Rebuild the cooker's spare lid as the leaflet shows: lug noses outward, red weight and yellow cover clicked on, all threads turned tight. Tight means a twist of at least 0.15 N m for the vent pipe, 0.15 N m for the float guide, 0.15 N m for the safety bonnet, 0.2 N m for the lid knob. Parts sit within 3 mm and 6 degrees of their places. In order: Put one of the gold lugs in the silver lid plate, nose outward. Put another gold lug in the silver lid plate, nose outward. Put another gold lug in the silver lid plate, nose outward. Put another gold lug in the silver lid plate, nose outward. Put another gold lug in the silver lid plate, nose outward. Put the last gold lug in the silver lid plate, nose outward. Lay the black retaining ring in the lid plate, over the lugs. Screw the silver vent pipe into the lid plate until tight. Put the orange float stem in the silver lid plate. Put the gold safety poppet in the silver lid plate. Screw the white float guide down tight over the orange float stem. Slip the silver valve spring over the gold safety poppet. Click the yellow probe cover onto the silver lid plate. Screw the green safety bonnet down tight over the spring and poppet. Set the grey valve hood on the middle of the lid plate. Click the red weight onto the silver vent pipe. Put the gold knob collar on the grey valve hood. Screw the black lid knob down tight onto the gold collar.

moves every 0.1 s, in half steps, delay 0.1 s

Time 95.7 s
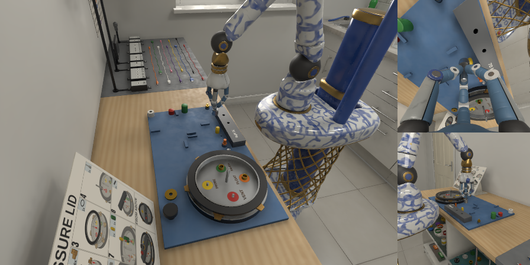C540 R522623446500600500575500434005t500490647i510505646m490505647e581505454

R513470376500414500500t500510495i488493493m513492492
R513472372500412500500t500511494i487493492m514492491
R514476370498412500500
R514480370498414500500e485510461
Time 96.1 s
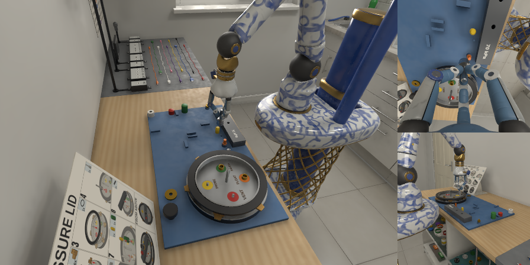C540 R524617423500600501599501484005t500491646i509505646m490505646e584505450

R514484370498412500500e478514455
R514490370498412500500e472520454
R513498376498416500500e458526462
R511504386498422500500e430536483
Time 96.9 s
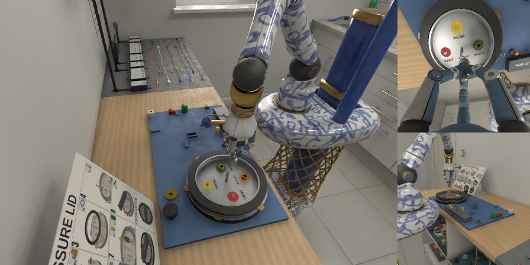C540 R530616371500600502548498588004t500491646i509505646m491505646e560519438

R503542438496458499500e411598486
R502546458496472499500e437582486
R501548474498484502500e461558489
R500542490e479534494
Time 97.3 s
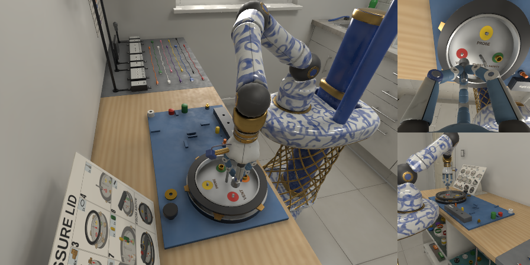C540 R530624357501600501517499598004t500491646i509505646m490505646e542539434

R500534498
R502518502498500500500t500508496i489494494m512493493
Rt500507497i491495495m510495495
hold
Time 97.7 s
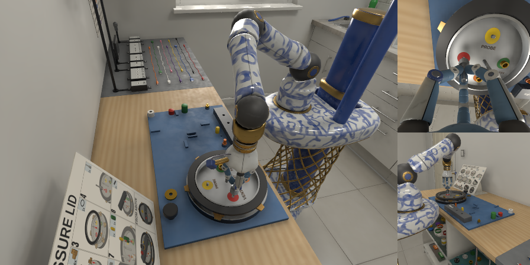C540 R531631356500600500514500599005t500491646i509505646m490505646e538544433

hold
R496504497
R494508497
R496512497
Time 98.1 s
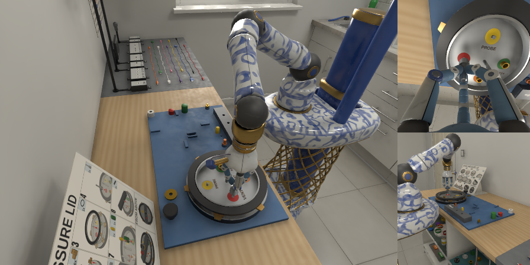C540 R530632355500600500514500599005t500490647i509505646m490505647e538544433

R498512500
R500512500
R500512500
R502510502
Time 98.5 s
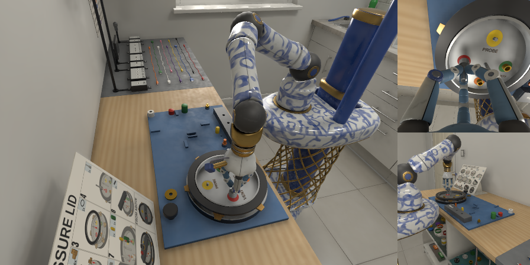C540 R530634355500600500514500599005t500490647i509505646m490505647e538545432

R502510502500508500500
R500506502500548500500
R500502500500590498500
R498500500500610498500t500508495i490494494m512493493
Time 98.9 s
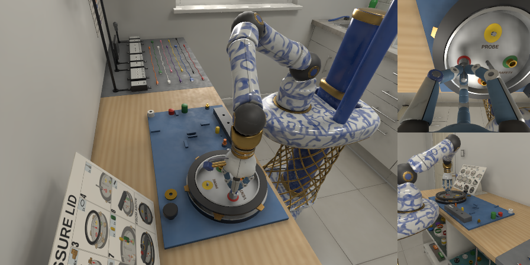C540 R530636355500600500537500593005t500490647i510505646m490506647e538545431

R498500500500614500500t500509495i488495493m512491492
R500500500502614500500t500510494i486494492m513490491
R500500502502614500500m512489491
R500500500500614500500t500510495i486495492e521482488
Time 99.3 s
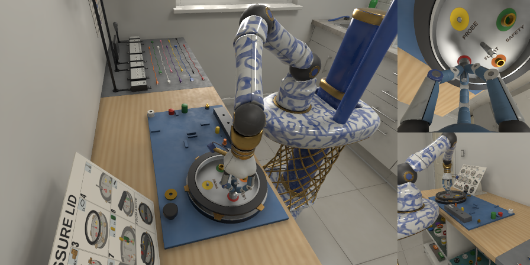C540 R530636355500600500590500543004t500491646i510504646m492507646e543540428

R500498500500614500500
R500500500500614498500
R500500500500614498500i485496492m511489492
R500498500500614500500
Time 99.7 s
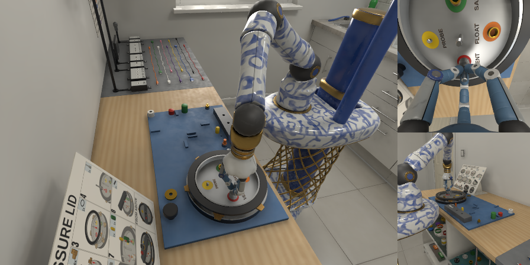C540 R530636356500600500587500451004t500491646i511504646m492506646e548536425

R500498500500614500500
R500500500500614500500
R498500498500614498500
R498498498500614498500i484497492m510489492
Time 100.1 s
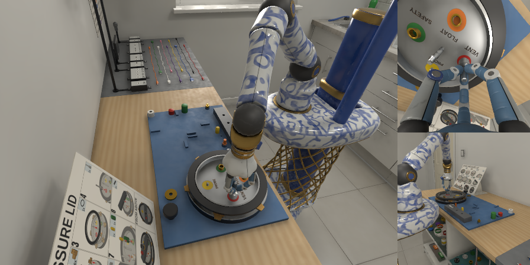C540 R530636356500600500531500405004t500491646i511504646m492506646e554532422

R498498498500614500500
R498500498500614500500
R498500498500614500500
R498498498500614500500
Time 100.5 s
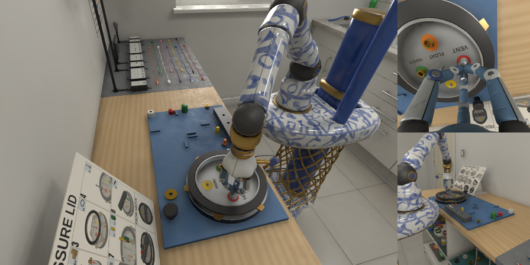C540 R530636356500600500439500420004t500490647i510503646m491505646e560530418

R498500498500614500500i484499492m510490493
R498500500500614500500e519498485
R498498500500612500500
R496500499500614500500i486497493m512491492
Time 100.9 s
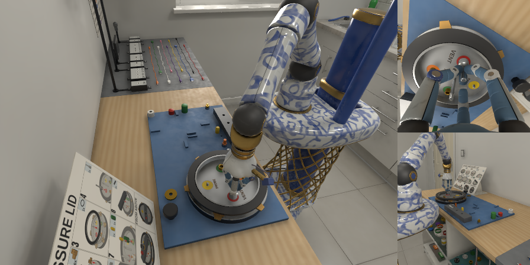C540 R530636356500600500400500493005t500490647i509505646m490504646e565529414

R498500500500614500500
R498500500500614500500
R498500500500614500500
R498500500500614500500
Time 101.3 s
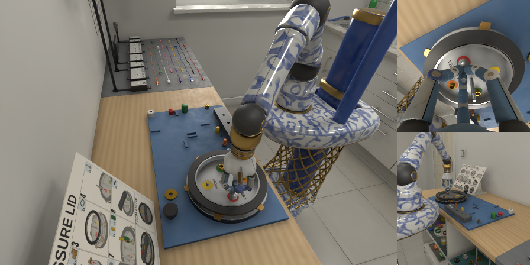C540 R530636355500600500429500571005t500490647i508505646m489504646e571528410

R498500500500614498500
R498500500500614498500
R498500500502614500500
R500500500502612500500i488495493m514491492
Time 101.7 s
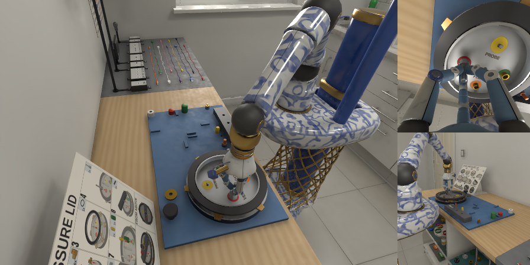C540 R530636355501600500507500600005t500491646i508506646m489505647e576529406

R500500502500610498500e533512474
R500502502500594498500m514490491e545518464
R500504502502574498500e565536447
R499506504502564498500e589568423
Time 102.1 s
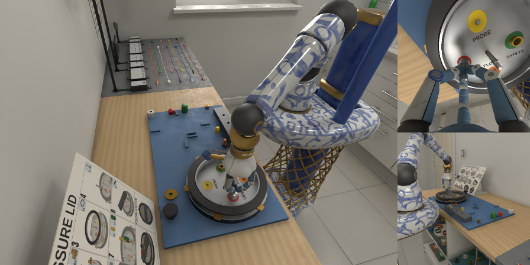C540 R530636356501600499573500569004t500491646i509506646m490505647e584531400

R500502500502550500500e589582425
R498500498502524502500
R498500500500506502500e517520487
Ri486494492
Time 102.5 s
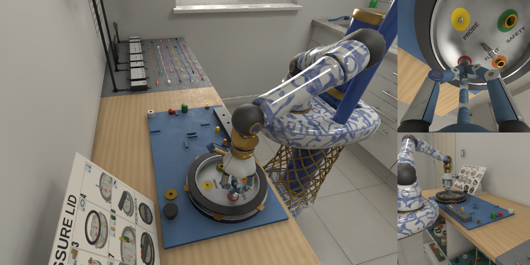C540 R530636355500600500589500545005t500491646i509506646m491506646e599543388

R500502500
hold
R500500500t500505498i492497496m507494496
Rt500501500i499500500m501499500
R500498500500478500500t500499500i501500500m499500500
R500500500500432500500t500499500i501501500m499501500
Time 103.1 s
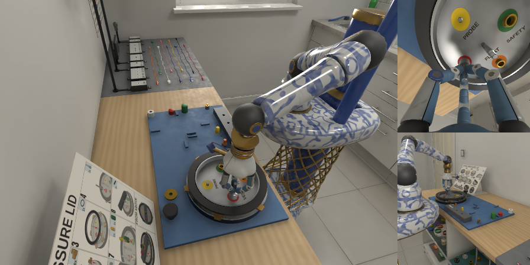C540 R530636355500600499590500544005t500491646i510506646m490506647e600544388

R500500502502398500500t500498499i501501499m498501499
R500500502500386500500t500497499i502501499m498501499
R502500502500386502500t500494500i504502500m496502500
R502498502500386502500i503501500m497502500e485480517
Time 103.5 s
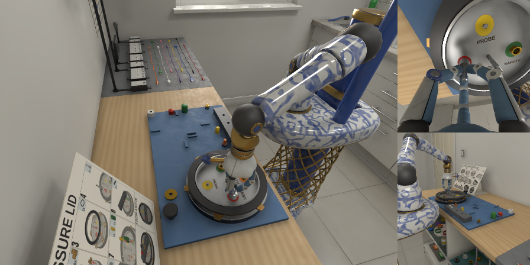C540 R530636355501600500545500589010t500489646i512507646m488508647e596540390

R502498500500386500500m498501500
R500500500500386500500t500498500
R500500502498386500500
R500500502498388502500
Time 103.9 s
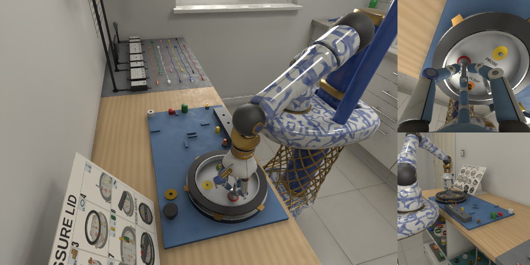C540 R530636355500600500462500593018t500484646i515508646m485509646e592536394

R500498500500388502500e481484517
R500498500500386500500
R500500500500386500500
R498500500500386500500
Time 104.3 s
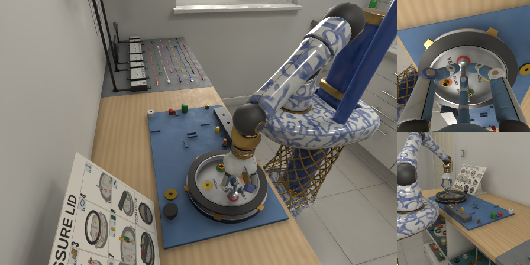C540 R530636356500600500405500533018t500483646i515508646m485509646e586532399

R500498500500386500500
R500498500498386500500e478490518
R500498500498388500500
R502500500500386502500
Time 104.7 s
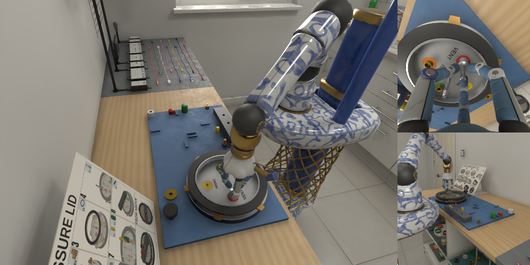C540 R530636355500600500408500460018t500483646i515508646m485509646e581530403

R500500500500386502500
R500500500500386500500
R500498500500386500500
R500498502500386500500
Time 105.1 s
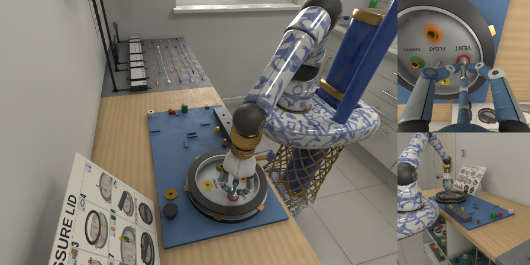C540 R530636355500600500480500402018t500483646i515508646m485509646e575528407

R500498502500388500500
R500500500500388502500e481500515
R500500500500386502500
R502500500500386500500
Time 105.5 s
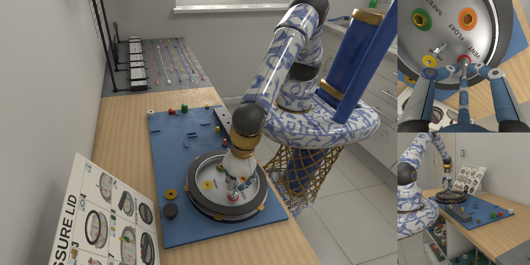C540 R530636356500600500560500420018t500483646i515508646m485509646e570528411

R500500500500386500500
R500500500500386500500
R500500500500388500500
R500500500498386500500e479504516
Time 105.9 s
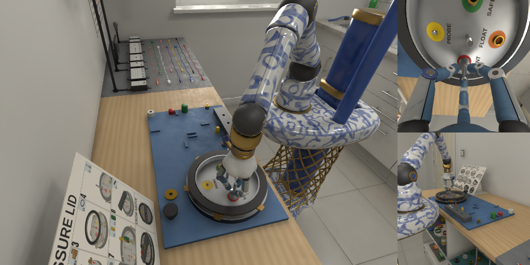C540 R530636355500600500599500483018t500483646i515508646m485509646e564529415

R500500502498386500500
R502500502500386502500
R502500500500396502500e465512524
R502500500500416500500e451520532
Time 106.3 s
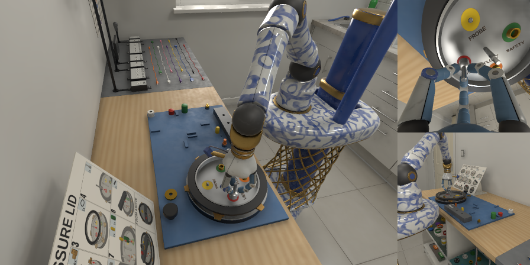C540 R530636356500600500571500571018t500483646i515508646m485509646e559530419

R502502502500430498500e424544547
R502502502500438498500e397580564
R494496499498460500500e417574552
R492496499498486502500
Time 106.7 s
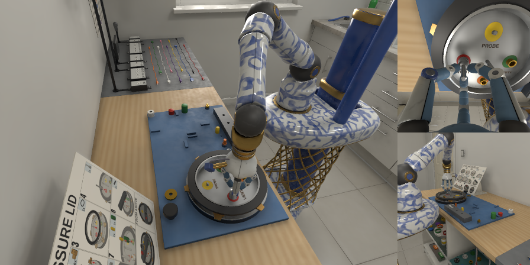C540 R531637356501600501521499598018t500483646i515508646m485509646e543540428

R502500498
hold
Rt500501500i499500500m501499500
Rt500504500i496498500m504498500
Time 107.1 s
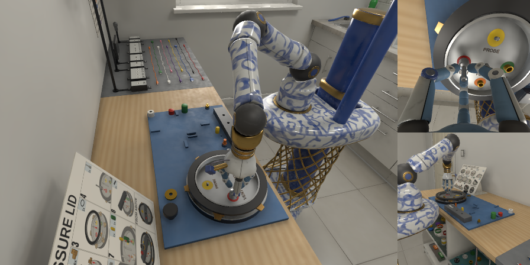C540 R530636355500600500515500599018t500483646i515508646m485509646e539544431

hold
Rt500504500m504497500
Rt500504500i496498500m504497500
Rt500504500i496498500m504497500
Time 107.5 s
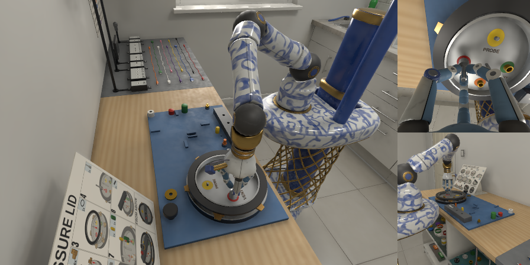C540 R530636355500600500515500599010t500487646i511507646m488507647e539544431

Rt500505500i496498500m500500499
Rt500502499i498498499m504498498
Rt500506496i493495495m509495494
Rt500507496i491494494m512493494
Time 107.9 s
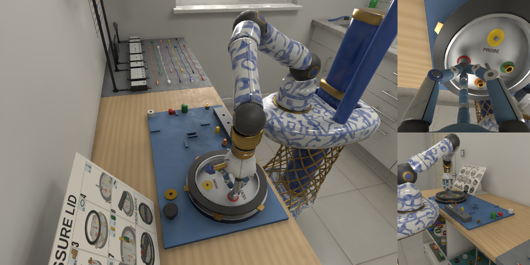C540 R530636355500600500515500599007t500489647i510506647m489506647e539544431

R500500500500502500500t500507496i491495494m511494494
R500498500500538500500m510494495
R500498500500584500500
R500500500500608500500t500507496i490495494m510492494e516482491
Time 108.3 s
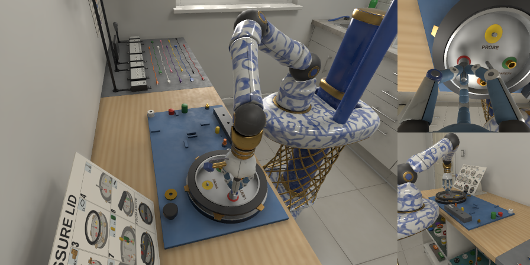C540 R530636355500600500526500597005t500490646i509505646m491506646e540543430

R500498500500612500500t500509496i488495493m511491493
R498498502500614498500t500509495i485495492m512490492
R500498500500614500500
R500498500500614500500m511490492
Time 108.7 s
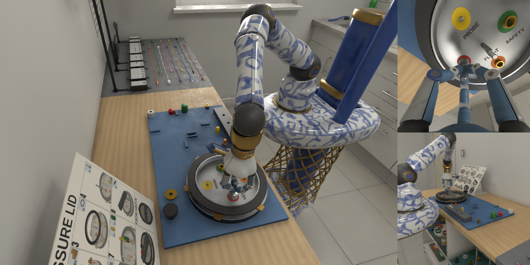C540 R530636355501600500593500537005t500490646i510504646m492506646e544539428

R500498500500614500500
R500498500500614498500
R500498500500614498500
R500498500500614500500i485496492m511490492
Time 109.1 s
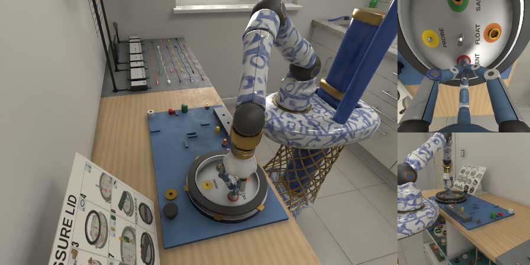C540 R530636356501600500589499454005t500490646i510504646m492506646e550534425

R500498500502614500500
R500498500500614498500
R500498500500614498500
R500498500500614500500i484497492m510489493
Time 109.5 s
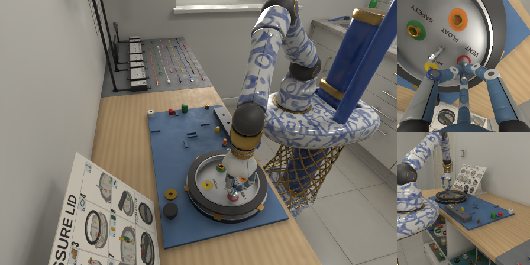C540 R530636356501600500524500403005t500490646i510504646m492506646e556531421

R500498500500612500500
R500498500500614500500
R498498500500614498500
R498498500500614498500
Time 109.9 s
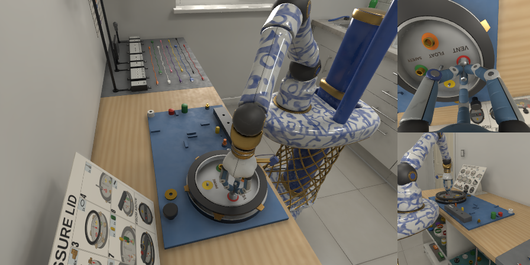C540 R530636356500600500443500418005t500489646i509504646m491505646e562529417

R498498500500614500500
R500498500500614500500
R500498500500614500500t500511495i486498493
R500498500500612498500
